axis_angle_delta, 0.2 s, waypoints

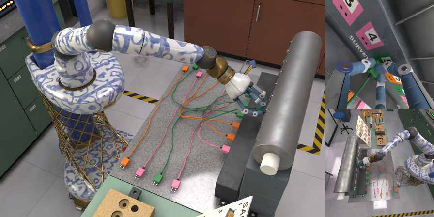R 725 350 969, 74 34 -58, 62 -67 40, 10, tips 0 -18 145, -1 -1 137, -16 12 146. Base. Camera 1103 -331 1754, -55 40 -73, 64 77 -6

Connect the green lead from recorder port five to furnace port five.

position: 0.2 0.1 -0.1; rotation: 0.40 -0.88 -0.27 0.4; gripper: 1.5; thumb: 0.0 -0.3 0.0; index: 0.3 0.2 0.0; middle: -0.3 0.0 0.0
base: 0.0 0.0 0.0
